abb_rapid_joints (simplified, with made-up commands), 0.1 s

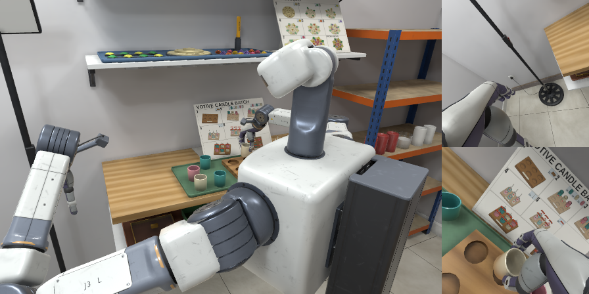R joints 74 69 -76 70 -108 52 -157, 631 -566 95, 0 0 -100, 96 -29 0, 46, tips 15 14 124, 24 75 125, 6 76 125, -10 42 56, -22 42 51. L joints 56 57 -29 115 59 -97 36, 539 316 236, 0 0 -100, -100 0 0, 96, tips 15 12 123, 21 -106 124, 4 -106 125, -12 -107 122, -28 -104 102. Torso joints 700. Base. Camera -207 527 675, 62 -68 -39, -73 -68 2
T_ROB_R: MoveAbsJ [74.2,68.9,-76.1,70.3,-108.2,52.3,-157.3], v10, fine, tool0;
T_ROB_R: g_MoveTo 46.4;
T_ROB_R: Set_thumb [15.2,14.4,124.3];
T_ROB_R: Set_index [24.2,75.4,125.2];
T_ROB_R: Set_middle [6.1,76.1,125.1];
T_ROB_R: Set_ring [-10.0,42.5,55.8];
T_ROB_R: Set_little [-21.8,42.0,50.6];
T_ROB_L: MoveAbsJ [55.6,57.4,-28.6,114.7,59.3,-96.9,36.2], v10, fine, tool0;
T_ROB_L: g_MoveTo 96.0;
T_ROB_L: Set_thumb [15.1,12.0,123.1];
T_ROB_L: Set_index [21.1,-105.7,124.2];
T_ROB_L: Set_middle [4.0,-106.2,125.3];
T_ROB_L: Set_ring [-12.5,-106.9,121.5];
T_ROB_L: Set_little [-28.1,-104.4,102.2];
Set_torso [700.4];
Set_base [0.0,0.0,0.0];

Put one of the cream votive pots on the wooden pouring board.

T_ROB_R: MoveAbsJ [72.6,69.4,-76.3,69.2,-107.3,50.4,-158.4], v150, fine, tool0;
T_ROB_R: g_MoveTo 31.4;
T_ROB_R: Set_thumb [16.9,36.8,120.2];
T_ROB_R: Set_index [22.8,64.9,123.2];
T_ROB_R: Set_middle [6.0,64.5,121.9];
T_ROB_R: Set_ring [-10.2,42.7,55.6];
T_ROB_R: Set_little [-21.4,42.0,50.5];
Set_base [0.0,-0.1,0.0];
